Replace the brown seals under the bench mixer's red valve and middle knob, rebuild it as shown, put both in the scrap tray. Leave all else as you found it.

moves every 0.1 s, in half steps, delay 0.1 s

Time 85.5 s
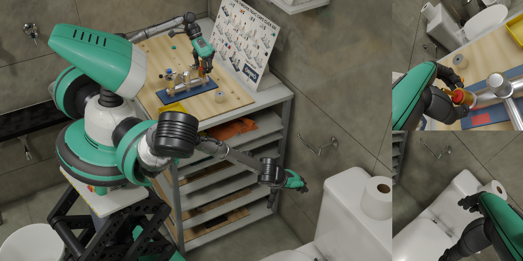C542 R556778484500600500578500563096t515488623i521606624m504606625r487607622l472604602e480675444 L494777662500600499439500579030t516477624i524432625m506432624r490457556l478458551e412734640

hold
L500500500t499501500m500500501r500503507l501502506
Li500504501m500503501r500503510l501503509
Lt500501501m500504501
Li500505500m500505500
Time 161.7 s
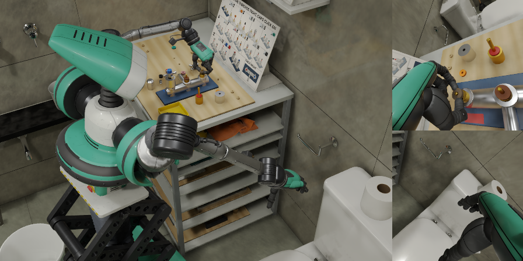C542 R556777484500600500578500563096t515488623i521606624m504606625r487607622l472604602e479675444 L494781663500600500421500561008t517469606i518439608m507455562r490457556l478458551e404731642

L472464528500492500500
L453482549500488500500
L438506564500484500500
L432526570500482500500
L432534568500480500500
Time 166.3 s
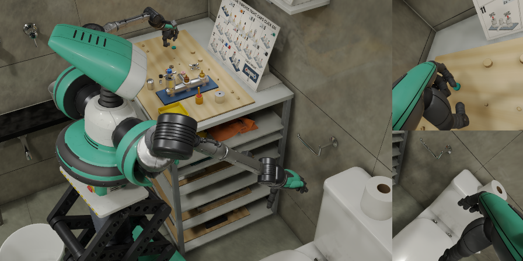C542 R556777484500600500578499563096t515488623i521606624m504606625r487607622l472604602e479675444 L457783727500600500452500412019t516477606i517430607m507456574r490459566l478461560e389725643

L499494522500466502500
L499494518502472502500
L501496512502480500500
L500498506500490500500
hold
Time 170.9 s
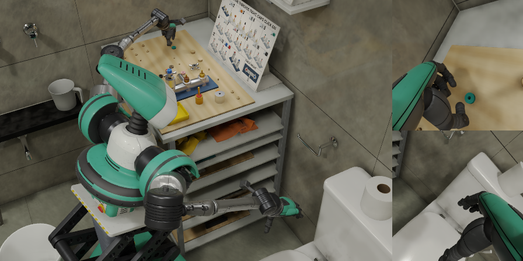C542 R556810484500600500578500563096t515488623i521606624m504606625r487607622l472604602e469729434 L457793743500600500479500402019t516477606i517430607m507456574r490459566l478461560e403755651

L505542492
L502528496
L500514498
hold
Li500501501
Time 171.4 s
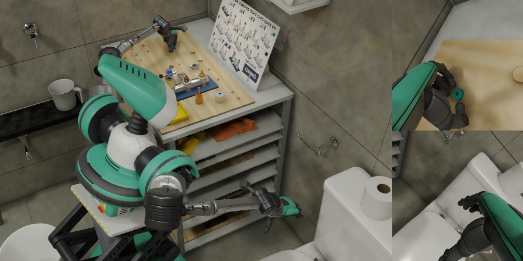C542 R556810484500600500578500563096t515488623i521606624m504606625r487607622l472604602e469729434 L458800742500600500479500402019t517476606i517429607m507456574r490459566l478461560e400757651

hold
Lt501497500i500502501
Lt501495500i501505500
hold
Li500505500
L500504500i500504500
Lt500498500i500504501
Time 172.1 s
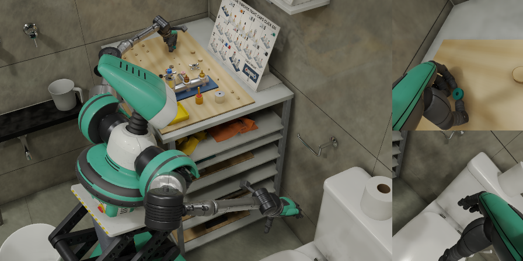C542 R556810484500600500578500563096t515488623i521606624m504606625r487607622l472604602e469729434 L458800742500600500480500402012t517472606i518435607m507456574r490459566l478461560e400758651

Lt500497500i500504501
Lt500496500i500504500
Lt500500499i500501500
Lt500498499i500503499m500500499r500500499l501500499
Lt501497498i501504498m500500497r500500497l501500497
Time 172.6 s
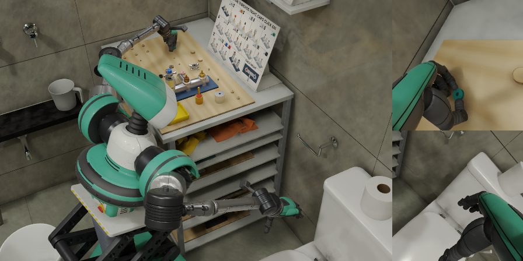C542 R556810484500600500578500563096t515488623i521606624m504606625r487607622l472604602e469729434 L458800742500600500480500402009t517471606i518437608m507456574r490459566l478461560e400758651

hold
Lt501496499i501505499m500500497r500500497l501500497
Lm500500497r500500497
Lt500497499m500500497l500500498
Lm500500497r500500497l500500498
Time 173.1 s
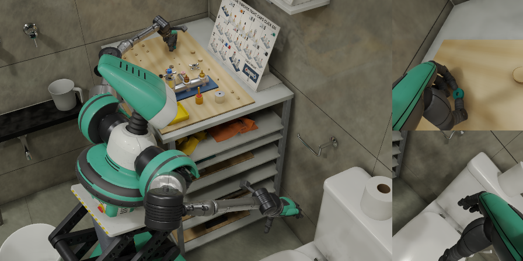C542 R556810484500600500578500563096t515488623i521606624m504606625r487607622l472604602e469729434 L458800742500600500480500402007t518469606i518438607m507456569r490460561l479461555e400758651

L500502500
L500496500m500500497r500499497l500499498
L500486498
L505466490500506500500m500500497l500499498
L509450477500516500500m500499498r499499499
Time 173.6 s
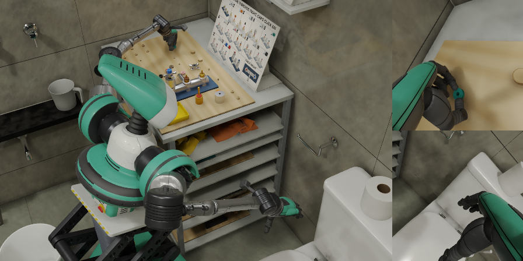C542 R556810484500600500578500563096t515488623i521606624m504606625r487607622l472604602e469729434 L458798742500600500479500402007t518469606i518438608m507456565r491459557l479460553e400757651

Re500500502 L516458463500526500500e474482496
L521476453500534500500e466486496
L523486448500538500500m500499499r500499499l500499499e464498498
L523484448498538500500
L523486448498538500500
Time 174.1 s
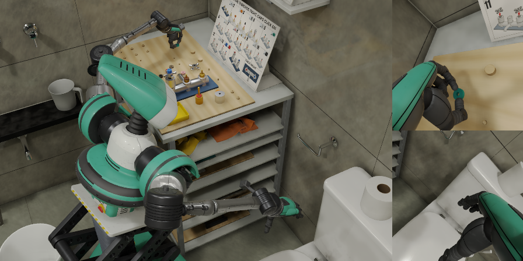C542 R556810484500600500578500563096t515488623i521606624m504606625r487607622l472604602e469729435 L463790730499600501452500412008t518469607i518438608m507455563r490458556l478458551e393754650

L523484448500538500500
L523484448498538500500
L523484448498538500500
L525486446498538500500
L523486448498538500500
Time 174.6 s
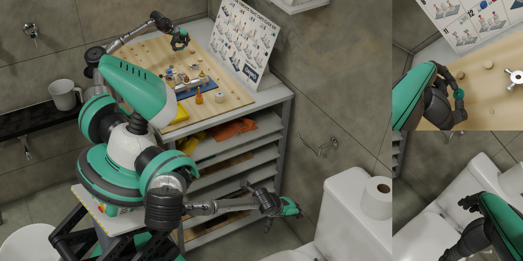C542 R556810484500600500578500563096t515488623i521606624m504606625r487607622l472604602e469729435 L470786716499600501424500435008t518469607i518438608m507455563r490457556l478458551e387755650

L523486448500538500500
L525486448500538500500e500494498
L523484448498538500500e504490498
L523484448498538500500
L523486448498538500500
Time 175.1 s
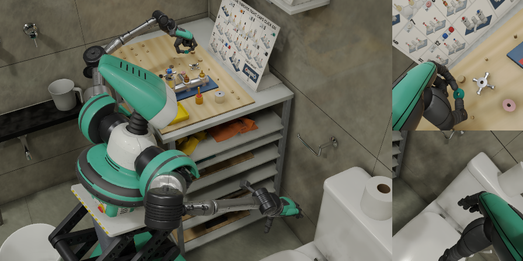C542 R556810484500600500578500563096t515488623i521606624m504606625r487607622l472604602e469729435 L476782702499600501406499466008t518469607i518438608m507455563r490457556l478458551e387755650

L525484448498538498500
L523486448498538500500
L523486448500538500500
L525484448500538500500
L525486448498538500500
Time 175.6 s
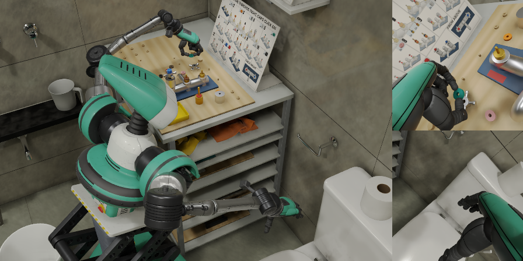C542 R556810484500600500578500563096t515488623i521606624m504606625r487607622l472604602e469729435 L483778688500600501400499502008t518469607i518438608m507455563r490457556l478458551e390754650

L523484448498536500500e526488500
L523484448498536500500e526486498
L523484446498538500500
L523486448500538500500
L525486450500538500500
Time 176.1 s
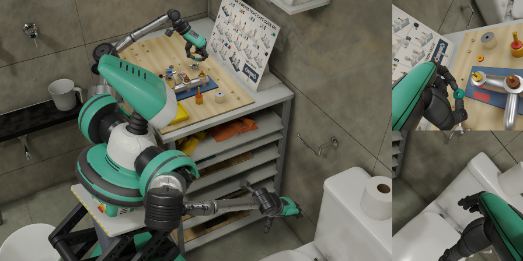C542 R556810484500600500578500563096t515488623i521606624m504606625r487607622l472604602e469729435 L489774673500600500407499537008t518469607i518438608m507455563r490457556l478458551e397752650

L523488450498536500500
L517504457498530500500
L512520471500522500500
L507518486
hold
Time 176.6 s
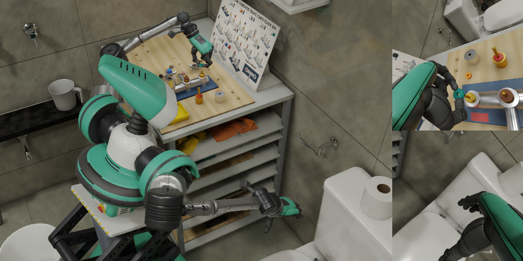C542 R556810484500600500578500563096t515488623i521606624m504606625r487607622l472604602e469729435 L494775663500600500421499561008t518469607i518438608m507455563r490457556l478458551e405752650

hold
hold
L498504500
L500506500
L500504500500502500500
hold
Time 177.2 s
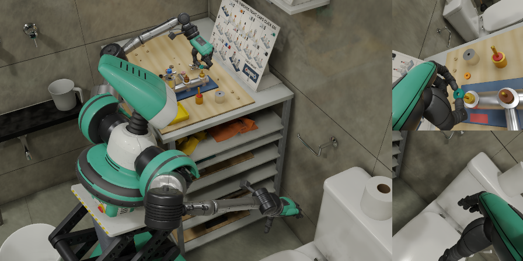C542 R556810484500600500578500563096t515488623i521606624m504606625r487607622l472604602e469729435 L494776663500600500421500561008t518469607i518438608m507455563r490457556l478458551e405753650

hold
hold
R500498500 L500500500e498492496
R500492500 Le500488498
R498484498502500498500e498482498 L500500500e498488496
R498480498e502466502 Le496484496
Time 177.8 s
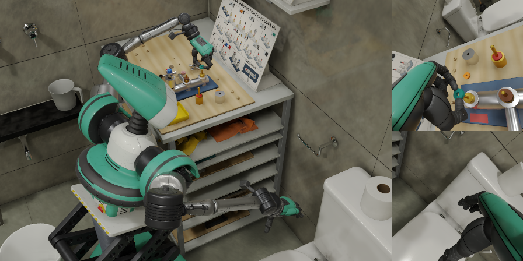C542 R557809484500600500578500563096t515488623i521606624m504606625r487607622l472604602e469728434 L494776663499600500421499561008t518469607i518438608m507455563r490457556l478458551e405752650

R498476498e508452505 Le496480494
R500472500e512444507 L500504500e496476494
R500466500e513436509 Le495472492
R498464500e515432511 Le495470492
R500460500e515428511 Le495466490
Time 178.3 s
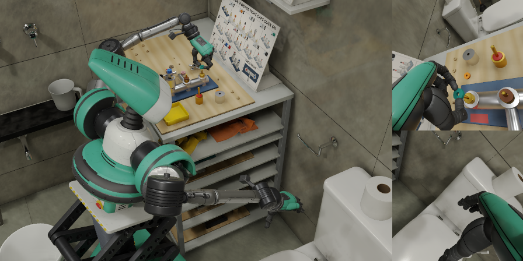C542 R556802484501600501578499563096t515488623i521606624m504606625r487607622l472604602e470715436 L495776663499600500421500561008t518469607i518438608m507455563r490457556l478458551e404745648

R500460500e515430511 Le497466490
R500460498e513434509 Le499468490
R500460500e513436509 Le499468490
R500458500e513438509 Le499468490
R500460500e512440507 Le501468490
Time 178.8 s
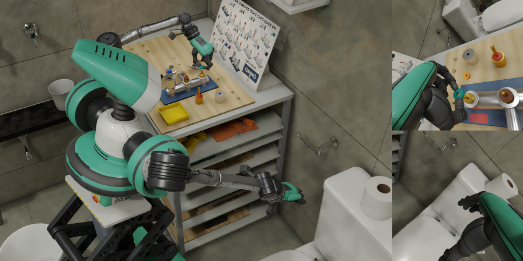C542 R556791484501600501578499563096t515488623i521606624m504606625r487607622l472604602e474697439 L495776663499600500421500561008t518469607i518438608m507455563r490457556l478458551e403736646

R500464500e514444507 L500500500e501468490
R500466500e514448507 L500498498e503470490
R500470500e510454507 Le501474490
R500474500e508462507 Le501480492
R498480500e506470508 L500498500e502484494
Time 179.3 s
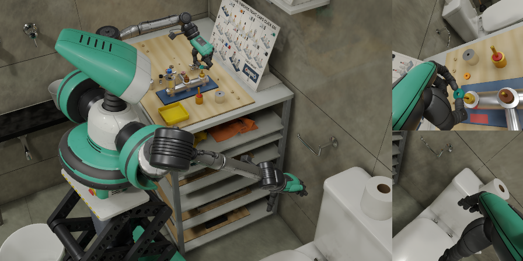C542 R556781484501600501578499563096t515488623i521606624m504606625r487607622l472604602e477682441 L494776663499600500421500561008t518469607i518438608m507455563r490457556l478458551e404728643

R500484500e505476508 Le502488496
R500490500500500500500e505482510
hold
R500498502
hold
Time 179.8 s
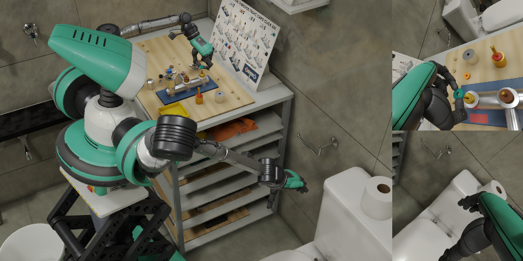C542 R556778484501600501578499563096t515488623i521606624m504606625r487607622l472604602e479676443 L494776663499600500421500561008t518469607i518438608m507455563r490457556l478458551e405725642

hold
hold
hold
L498502500
L498506500
L500510500
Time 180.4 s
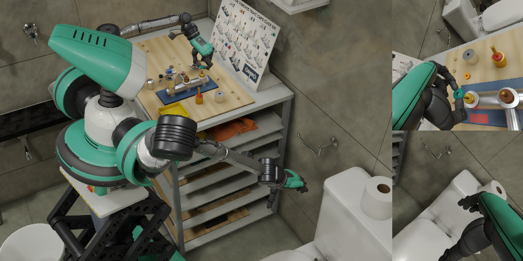C542 R556778484501600501578499563096t515488623i521606624m504606625r487607622l472604602e479676443 L494776663500600500421500561008t518469607i518438608m507455563r490457556l478458551e405725642

L500510500
L500510498
L500508498
L498508500
L498510500
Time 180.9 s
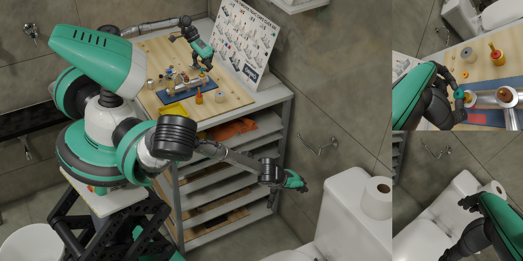C542 R556778484501600501578499563096t515488623i521606624m504606625r487607622l472604602e479676443 L494779663499600500421499561008t518469607i518438608m507455563r490457556l478458551e405727642

L500512500
L500510500
L500510500
L500510500
L500510500
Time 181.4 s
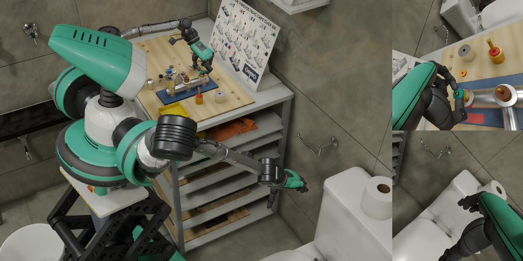C542 R556778484501600501578499563096t515488623i521606624m504606625r487607622l472604602e479676443 L494782663499600500421500561008t517469607i518438608m507455563r490457556l478458551e405728642

L500506500
hold
hold
hold
Lt500499499i500502499
Lt500501500i500499500
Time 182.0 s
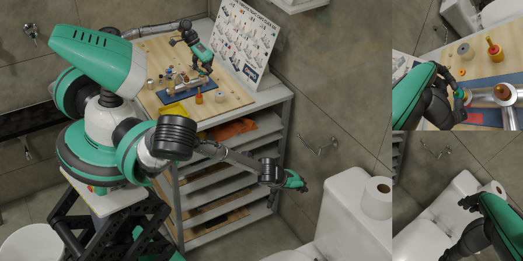C542 R556777484501600501578499563096t515488623i521606624m504606625r487607622l472604602e479676443 L494784663500600500421500561008t517469607i518438608m507455563r490457556l478458551e405729642

hold
L500488500t500502500i500498500
L500476500t500503500i500498500
L498470500t500504500i500496500m500501502r500501501l500501501
L496470498t499505500i499494500m500501505r500503503
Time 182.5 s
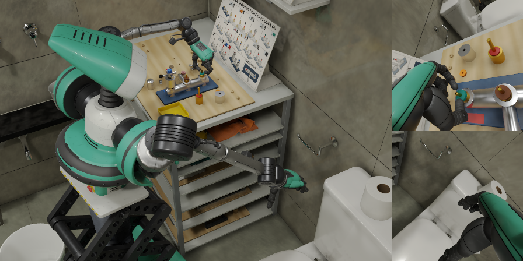C542 R556777484501600501578499563096t515488623i521606624m504606625r487607622l472604602e479676443 L494781663500600500421500561012t517472607i518436608m507455563r490457556l478458551e405728642

L488466493500508500500m500500506r500502506l501502505
L477464487500518500500m500500506l501501504e490478501
L465476482500526500500m500500505r500500503l501502504e484486503
L456490477500532500500m500501505r500500502l501502503e480498505
L454498475498534500500r500500502e476502504
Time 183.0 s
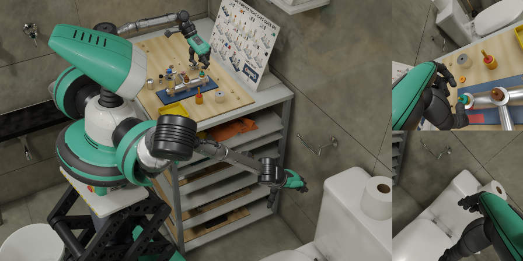C542 R556777484501600501578499563096t515488623i521606624m504606625r487607622l472604602e479676443 L490773660500600501429499570019t516476607i517430608m507456571r490460562l479461556e401724642

L454502475498534502500r500500502l500500502
L459516479500530502500r500500502
L467532482500526500500r500500502
L481540489l500499501
L494540496498504502500
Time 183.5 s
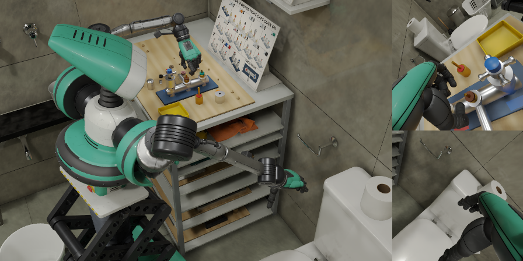C542 R556777484501600501578499563096t515488623i521606624m504606625r487607622l472604602e479676443 L478777654500600501452499588019t516477607i517430608m507456574r490460565l479462559e395726643

L498534500
L500526500500500500500
L500514500
hold
hold
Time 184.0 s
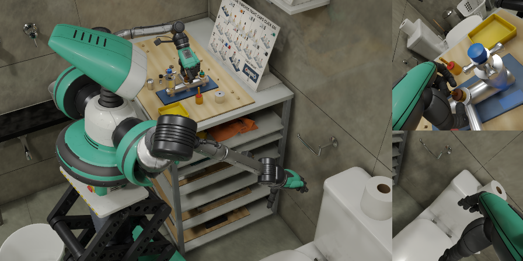C542 R556777484501600501578499563096t515488623i521606624m504606625r487607622l472604602e479676443 L477785654499600500454500589019t516477607i517430608m507456574r490460566l479461559e395730643

L502502500t501497500i500503500
Lt501495500i501505500
Li501505500
L500500498i500505500
Lt500498500i500505500
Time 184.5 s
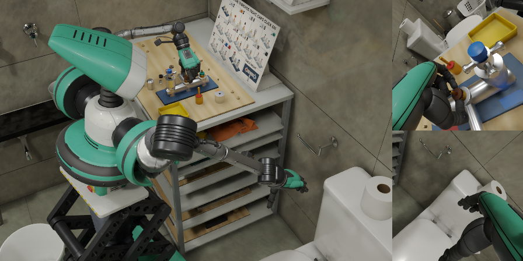C542 R556777484501600501578499563096t515488623i521606624m504606625r487607622l472604602e479676443 L478785654499600500454500589012t517472607i518435608m507456574r490460566l479461559e395730643

Lt500498500i500505500
Lt500503500
Lt500499499i500502498
Lt500497498i501503497m500500497r500500498l500500498
Li501503498r500500497l501500497
